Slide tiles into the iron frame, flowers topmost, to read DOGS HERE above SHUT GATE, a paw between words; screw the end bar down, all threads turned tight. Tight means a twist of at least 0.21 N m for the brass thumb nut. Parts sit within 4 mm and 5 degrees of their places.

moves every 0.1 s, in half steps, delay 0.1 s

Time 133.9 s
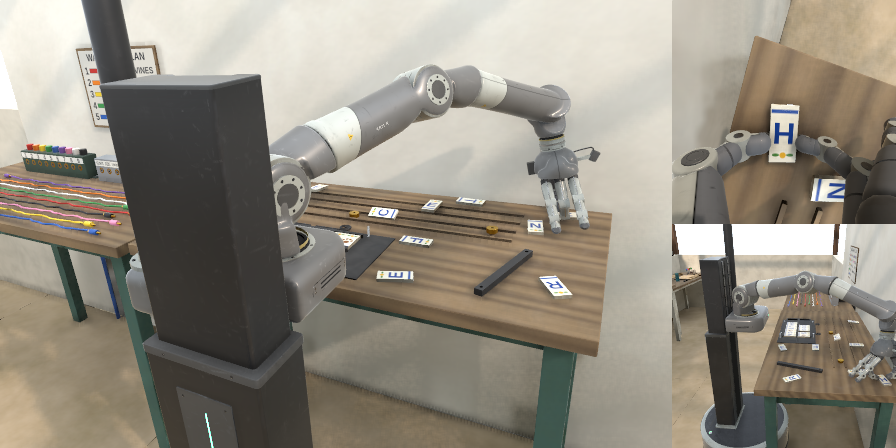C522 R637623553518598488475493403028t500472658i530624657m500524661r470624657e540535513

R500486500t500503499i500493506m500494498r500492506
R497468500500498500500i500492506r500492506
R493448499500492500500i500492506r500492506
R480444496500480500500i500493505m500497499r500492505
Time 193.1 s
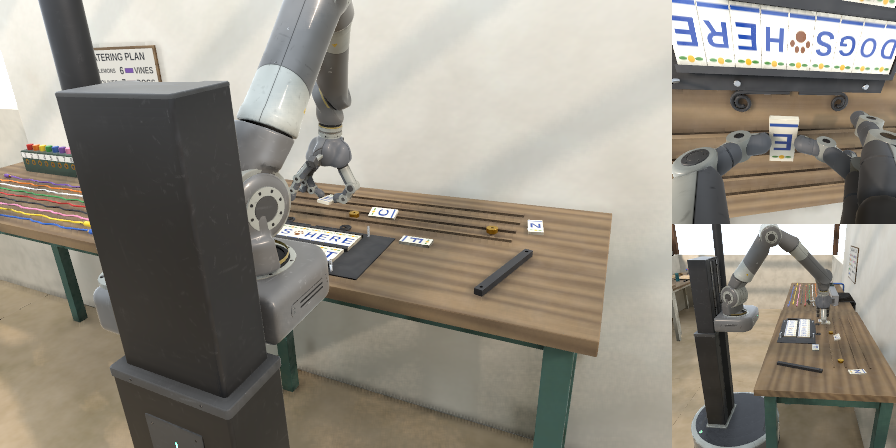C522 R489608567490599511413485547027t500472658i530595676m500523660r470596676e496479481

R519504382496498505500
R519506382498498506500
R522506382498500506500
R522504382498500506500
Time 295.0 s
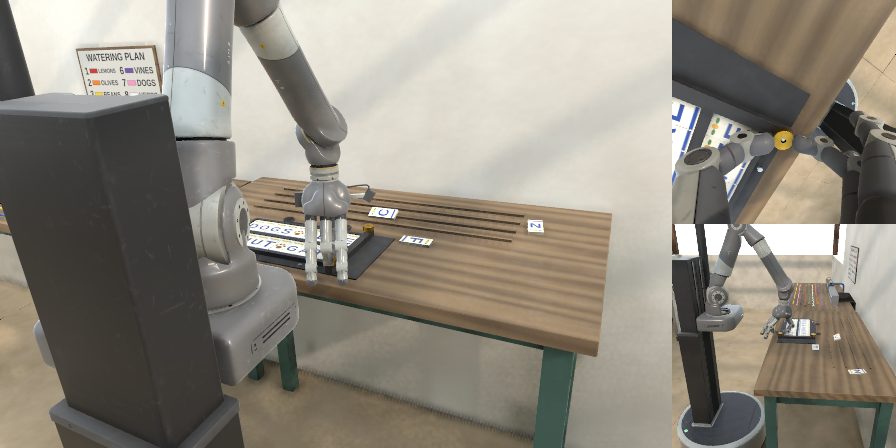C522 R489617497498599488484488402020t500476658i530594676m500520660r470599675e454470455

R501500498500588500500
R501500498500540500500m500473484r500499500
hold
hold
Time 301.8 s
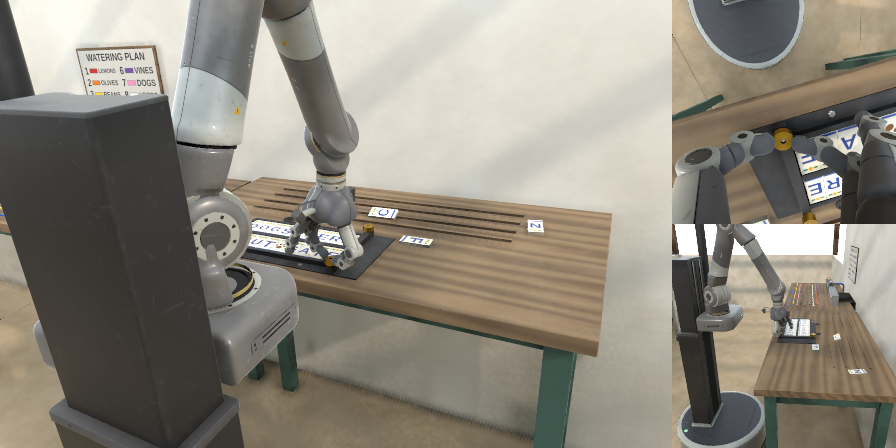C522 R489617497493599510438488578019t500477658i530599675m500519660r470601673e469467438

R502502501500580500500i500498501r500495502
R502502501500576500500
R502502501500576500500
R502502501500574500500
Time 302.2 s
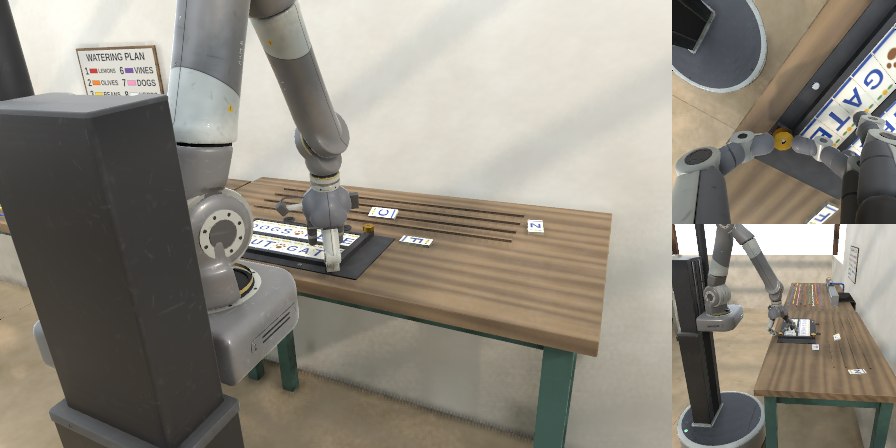C522 R489617497500599512496488599019t500477658i530598675m500519660r470595676e464466439

R502502501502572501500
R502502501502572501500
R502502501500572500500
R502502501500574500500
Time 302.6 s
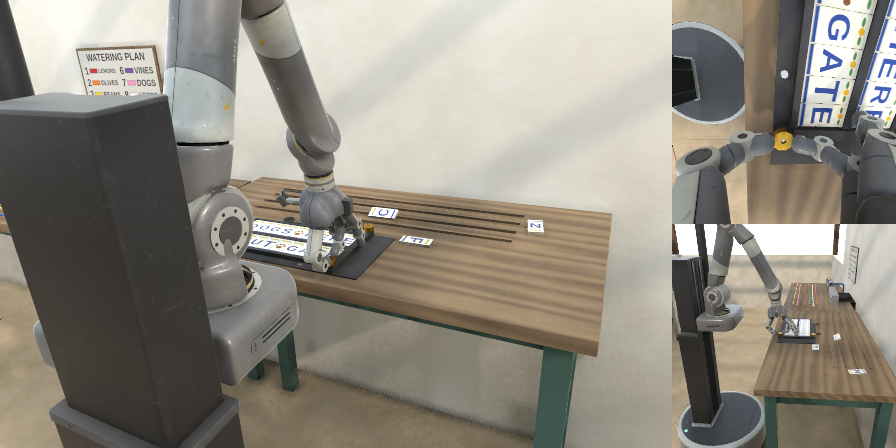C522 R490617497506599511550488586019t500477658i530597676m500519660r470594676e460466440

R502502501500574500500
R502502501500576500500
R502502501500580500500
R503502500501584498500
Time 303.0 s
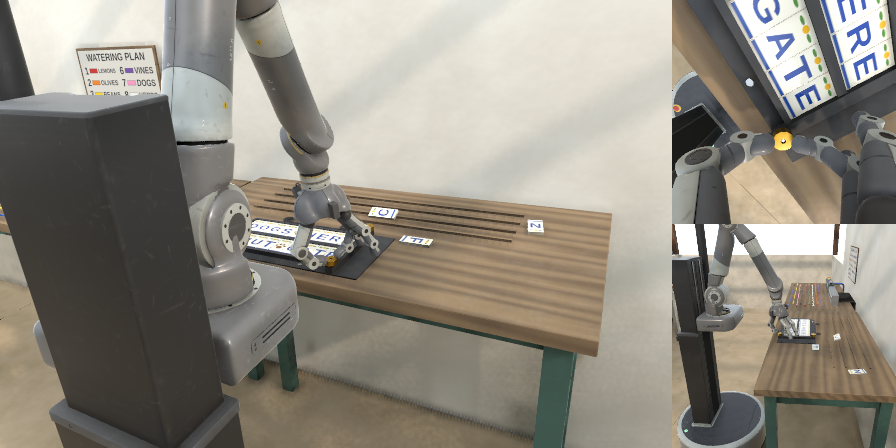C522 R490617497510599505589488545019t500477658i530597676m500519660r470594676e458466443

R503502500500586497500
R501502498498592499500
R501502498500602500500
R501502498500608500500
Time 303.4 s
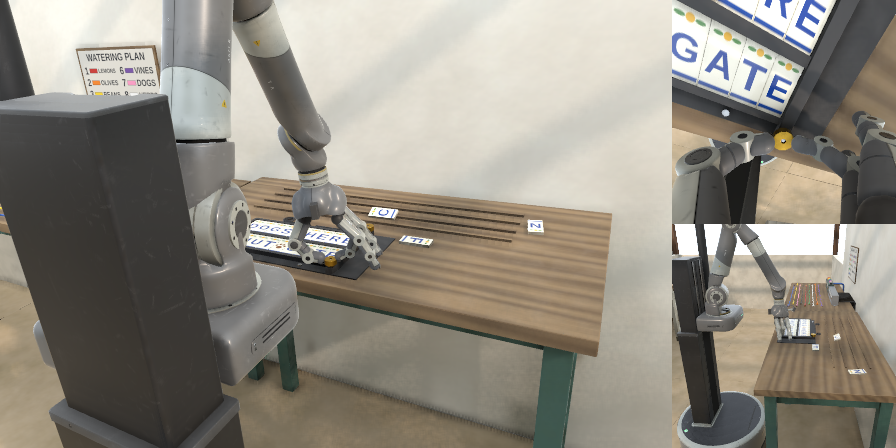C522 R490617497512599497597488479019t500477658i530597676m500519660r470594676e456467447

R501502498500610500500
R501502498498612499500
R501500498498614499500
R500500500498614499500
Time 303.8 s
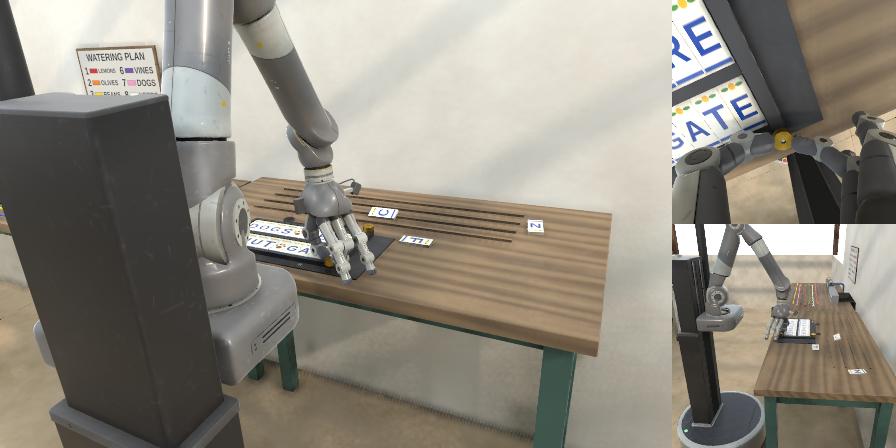C522 R490617497506599490549488414019t500477658i530597676m500519660r470594676e455469453

R500500500498612499500e503508515
R498502499500612500500
R498502499500614500500
R498500499498592499500
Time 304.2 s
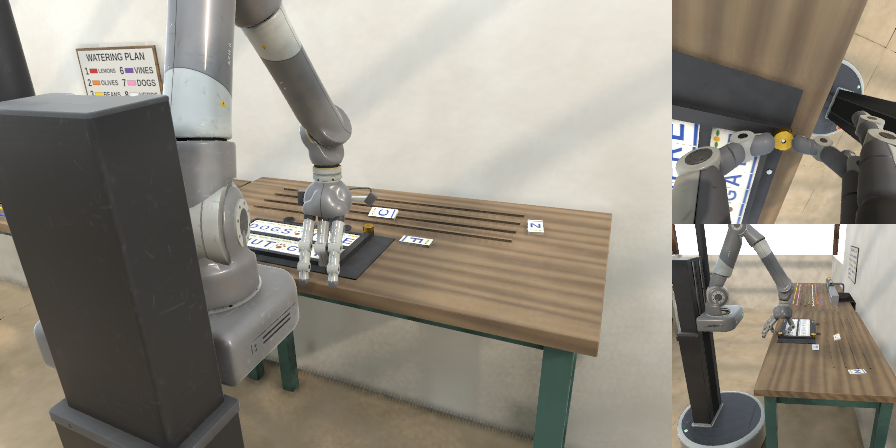C522 R489617497496599489465488407019t500477658i530597676m500519660r470594676e455471456

R500500500498544499500
R500500500500510500500
hold
hold
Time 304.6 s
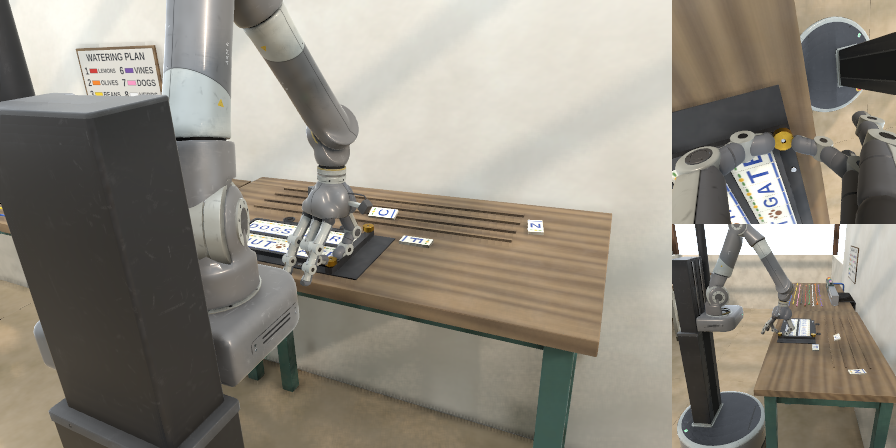C522 R489617497492599492430488430019t500477658i530597676m500519660r470594676e454471456

Rt500511494m500483491
Rt500501500m500498500
Rt500499500m500501500
Rt500497500m500503500
Rt500496500m500504500
R498500499
hold
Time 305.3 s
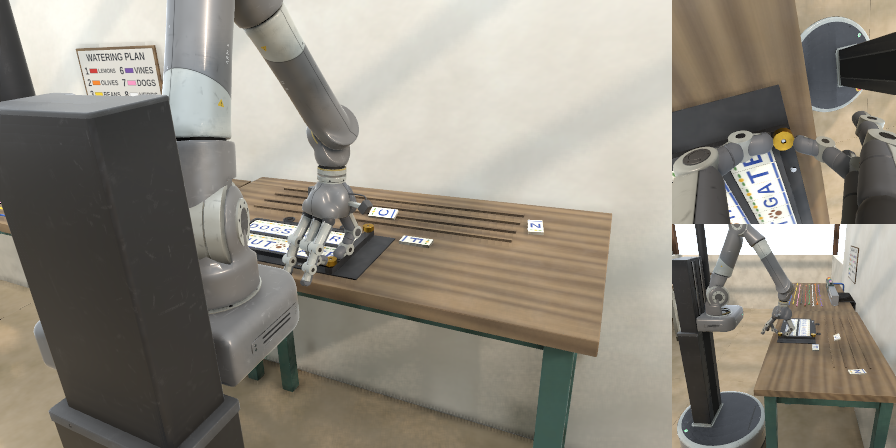C522 R489617497492599491430488429025t500474658i530597676m500522660r470594676e454471456

Rt500500499i500511494r500513494
R500498500500478500500t500501500i500516490r500517491
R500498500500432500500i500516490r500517490
R500498500500400500500t500501500i500514490r500516489
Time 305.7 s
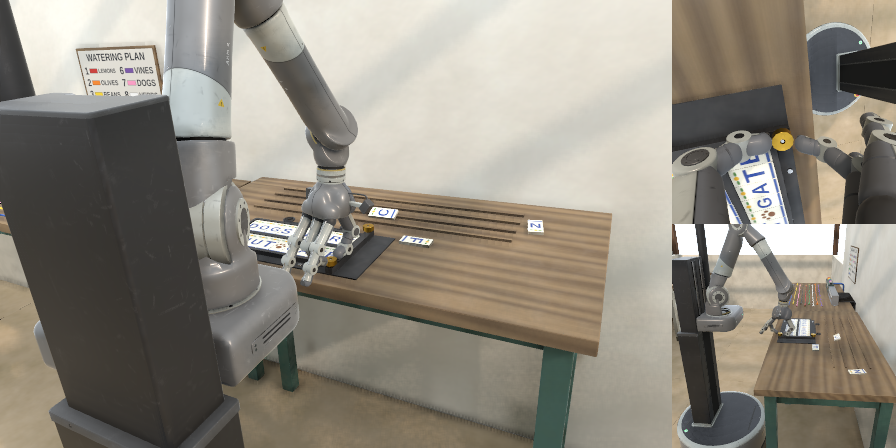C522 R489617497493599490441488420027t500473658i530608670m500523660r470607670e454471456

R500498500500390500500t500501500i500512491r500513490
R501498498500388500500
R503498500500386500500i500506495r500506495
R502498501500388500500
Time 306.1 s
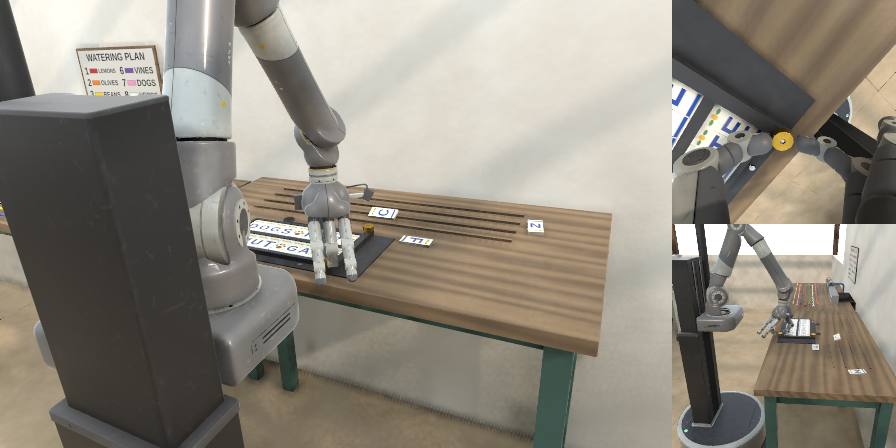C522 R490617497503599488522488403026t500474658i530621660m500523660r470621660e455470454

R500498500500390500500t500501500
R500498500500390500500
R500498500500392500500
R501498498500396500500
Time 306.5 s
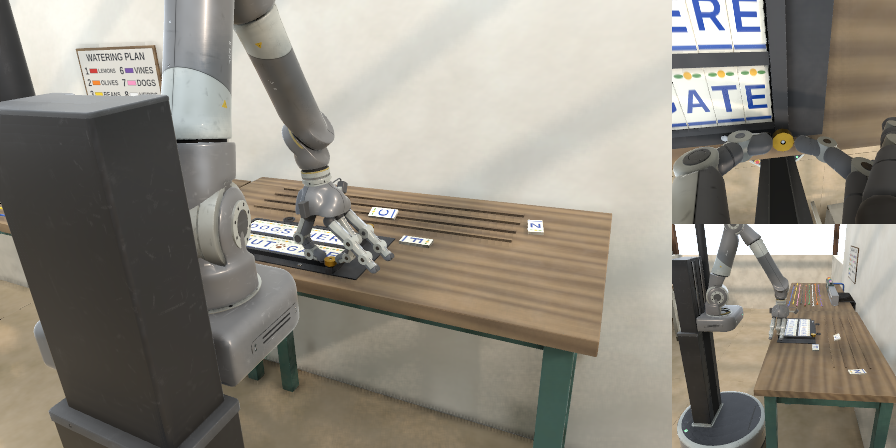C522 R490617497511599494588488454026t500474658i530623658m500523660r470624658e455469450

R501498498500404500500
R500496500500410500500
R500498500500416500500
R501498498500420500500
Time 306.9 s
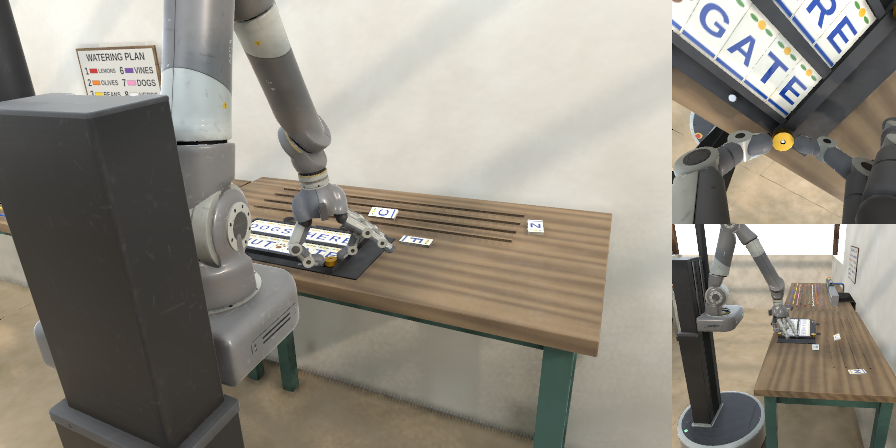C522 R490617497512599503596488526026t500474658i530623658m500523660r470624658e457467445

R501498498500422500500
R502498501502426501500
R500498500500428503500
R500498500500428500500
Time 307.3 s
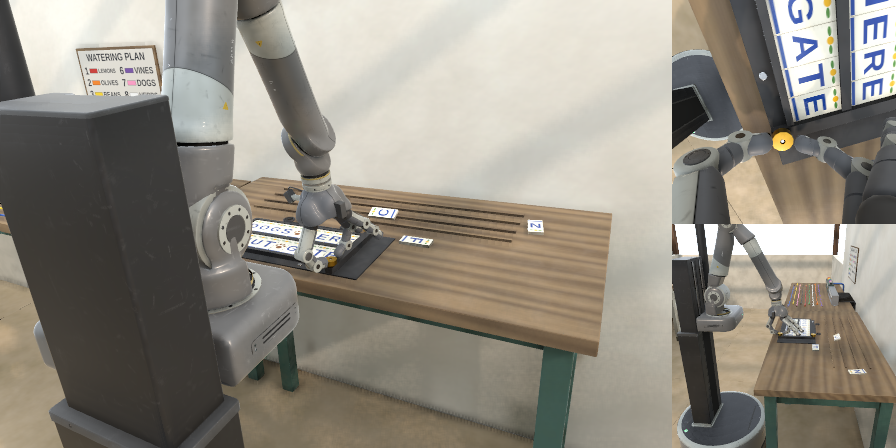C522 R490617497508599509565488575026t500474658i530623658m500523660r470624658e459467442

R500498500500428500500
R500498500500428500500t500501499
R502498501499428502500
R500498500499426502500
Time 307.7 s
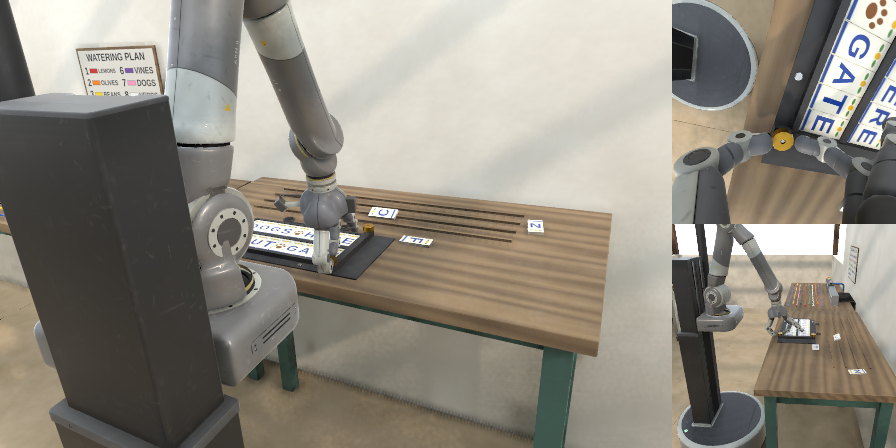C522 R490617497502599512515488598026t500474658i530623658m500523660r470624658e462466440

R500498500502424501500
R500498500502424501500
R502498501500418500500
R500498500500412500500e536508501
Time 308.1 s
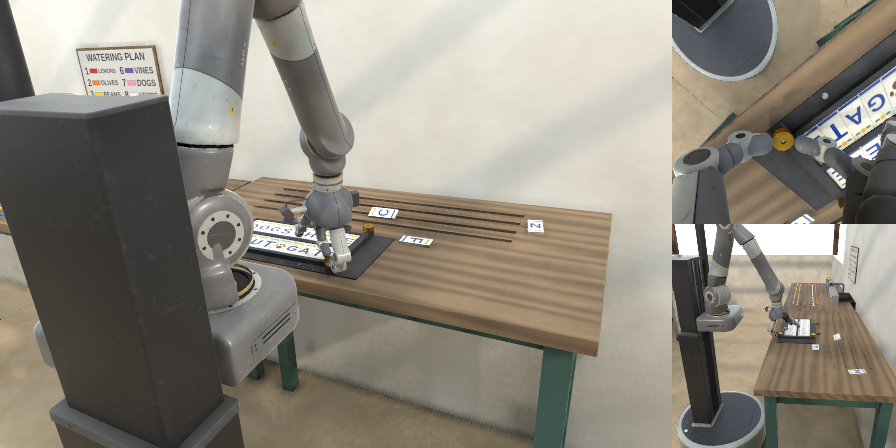C522 R489617497495599511458488590025t500475657i530623658m500523660r470624658e466467439

R500498500500408500500t500500501
R500498500500404500500
R499500502500400500500
R500500500500394500500
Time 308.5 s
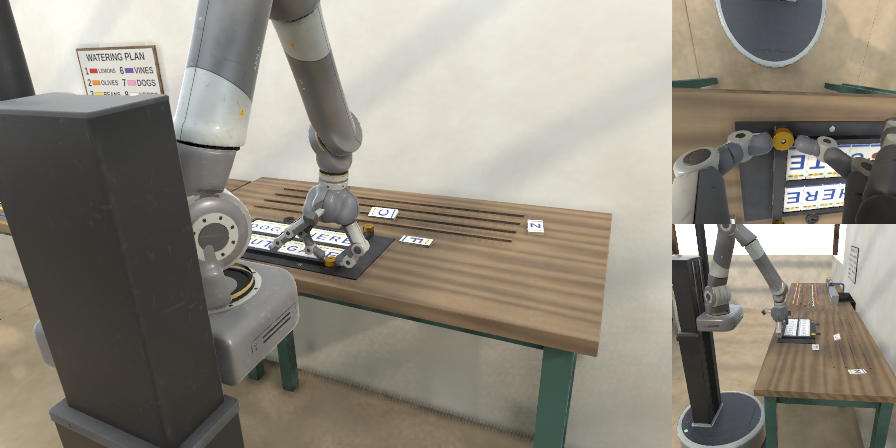C522 R489617497489599505408488538026t500474658i530623658m500523660r470624658e473469439

R501498498499390502500
R500498500500388500500
R500498500500400500500
R498498499498442499500
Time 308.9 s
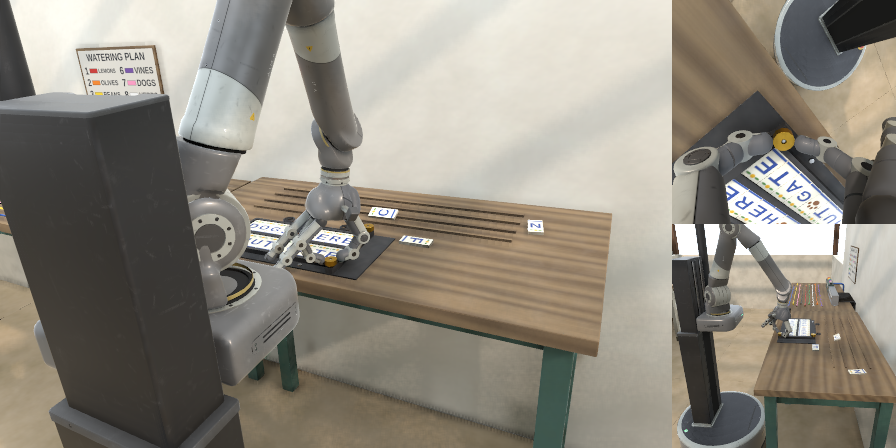C522 R489617497489599495411488457026t500474658i530623658m500523660r470624658e480471440

R500498500498482499500
hold
hold
Rt500505500i500501499m500495500r500501499
hold
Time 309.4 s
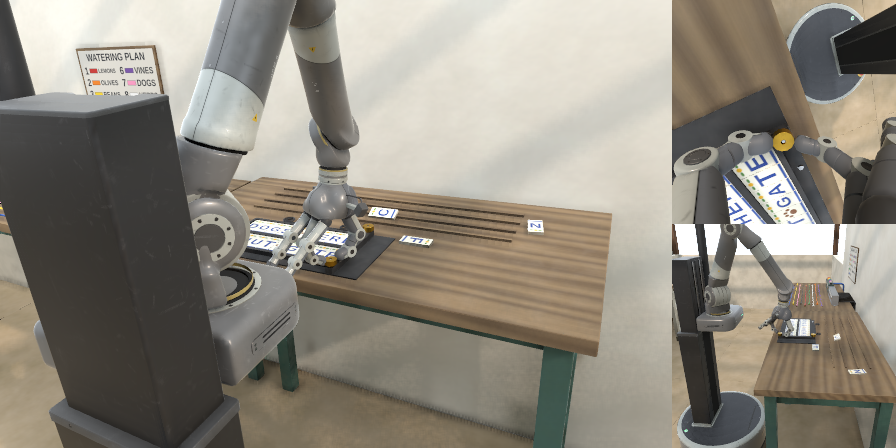C522 R489617497490599492419488442026t500474658i530623658m500523660r470624658e481472441

Rt500500499m500495500
Rt500500499m500499499
Rt500507495i500496503m500488493r500496504
Rt500515492i500493506m500478487r500493506
R500498500500510500500t500519490i500492506m500473483r500493506
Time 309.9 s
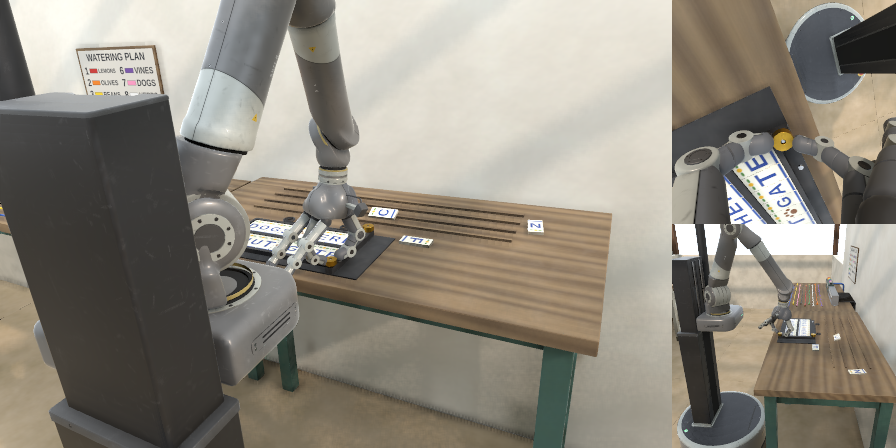C522 R489617497490599492419488443021t500476658i530624658m500520660r470624657e481472441

R500498500500552500500t500518490i500492506r500492506
R500500500500590500500t500519490i500492506m500473484r500492506
R497500500500604500500t500519489i500492505r500492506
R499500502500608500500i500492505r500492505
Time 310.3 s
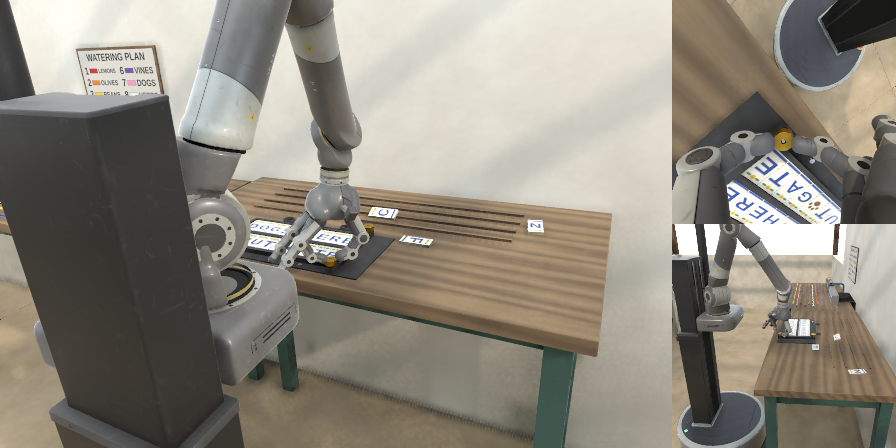C522 R489617497488599497404488476019t500477658i530614665m500519659r470615665e479471440

R499500502500608500500i500492505r500492505
R499500502500606500500i500492505r500492505
R499500502500600500500i500492504r500492505
R499500502500594500500i500491504r500492504
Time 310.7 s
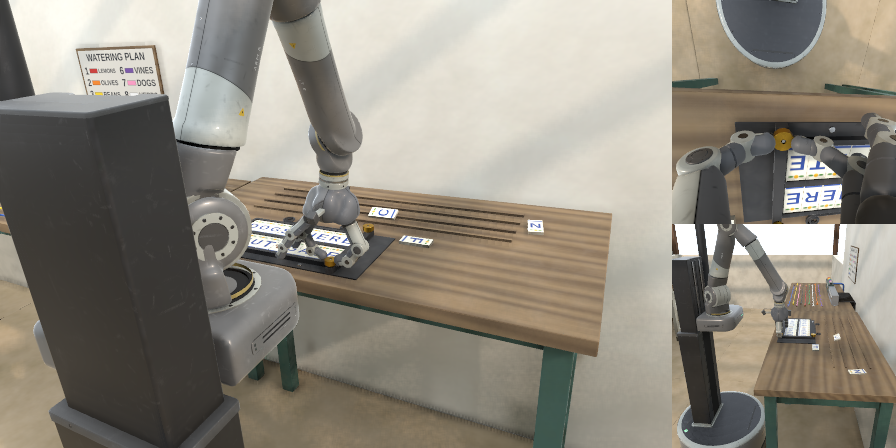C522 R489617497490599506418488555018t500477658i530605671m500519659r470606671e473468439

R500500503500588500500i500492504r500495502
R502500501500584500500
R502500501500580500500r500496502
R502500501500578500500
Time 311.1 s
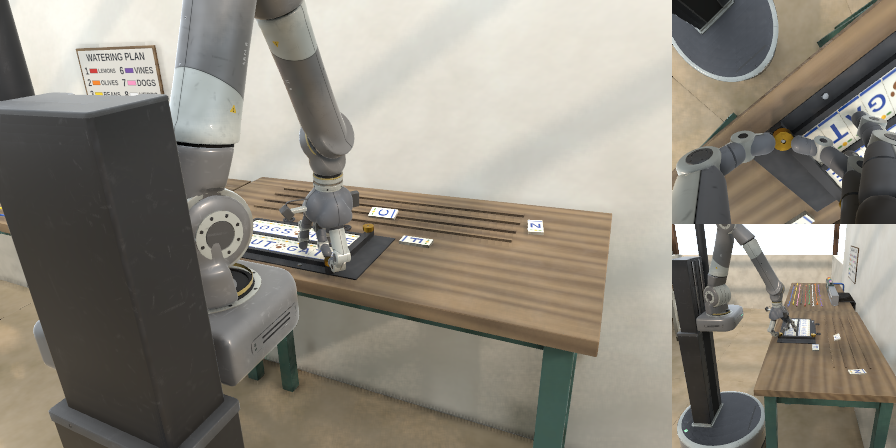C522 R489617497496599511473488595018t500477658i530596675m500519659r470598675e466467439

R502500501500574500500
R502500501500572500500
R502500501500572500500
R502500501500572500500
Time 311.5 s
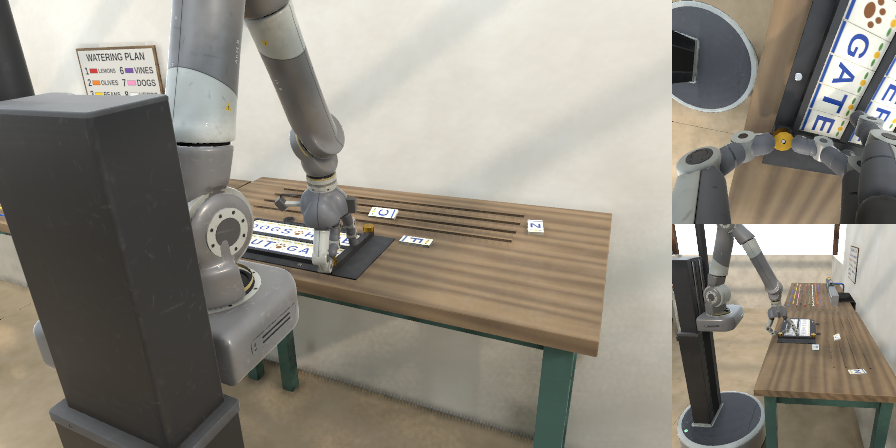C522 R489617497503599511530488595018t500477658i530595676m500519659r470595677e462466440

R502500501500572500500
R502500501500572500500
R502500501498574499500
R503500500498578499500
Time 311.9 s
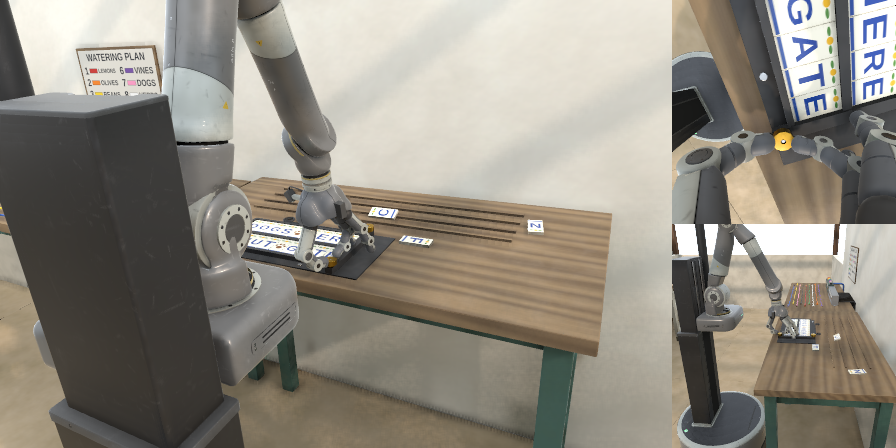C522 R490617497509599508575488565018t500477658i530594676m500519659r470594677e459466442

R503500500500582500500
R503500500500588500500
R503500500500596500500
R503502500500600500500
